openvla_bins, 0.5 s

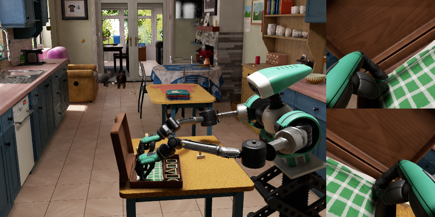R -95 249 1813, -23 97 12, -97 -22 -8, 0, tips 15 41 124, 24 47 125, 6 52 125, -10 43 56, -22 42 51. L -92 298 1622, -23 91 33, 97 24 3, 0, tips 14 -35 124, 24 -49 125, 6 -51 125, -10 -43 56, -22 -42 51. Base. Camera 714, 0 -97 -24

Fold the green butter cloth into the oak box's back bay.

127 129 128 129 127 129 0 128 128 128 128 128 128 128 128 128 128 128 128 128 128 128 127 129 128 128 128 130 0 128 128 128 128 128 128 128 128 128 128 128 128 128 128 128 128 128 128
